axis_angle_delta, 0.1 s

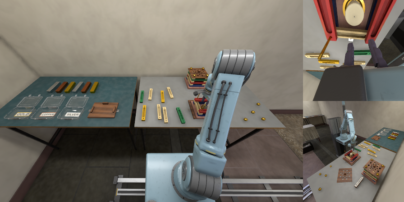R 533 -216 131, 0 1 -100, -95 -31 0, 33. Base. Camera 18 185 712, 66 0 -75, 0 -100 0

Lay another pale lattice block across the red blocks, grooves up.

position: 3.7 4.3 -0.8; rotation: 0.00 0.00 1.00 16.0
base: 0.0 0.0 0.0
